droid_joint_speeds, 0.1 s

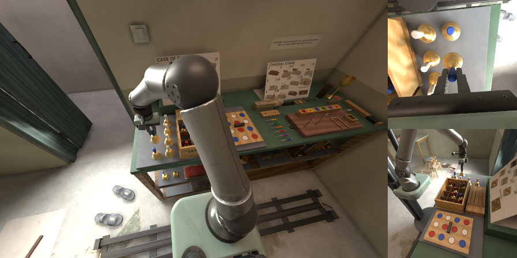R joints -27 28 8 101 -5 51 37, 472 278 147, 0 0 -100, 0 100 0, 16. Torso joints 517. Camera 8 136 703, 62 -12 -78, -18 -98 0

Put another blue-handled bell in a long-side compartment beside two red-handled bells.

[0.17, -0.44, 0.01, 0.13, 0.08, 0.30, -0.20, 1.00, 0.000]
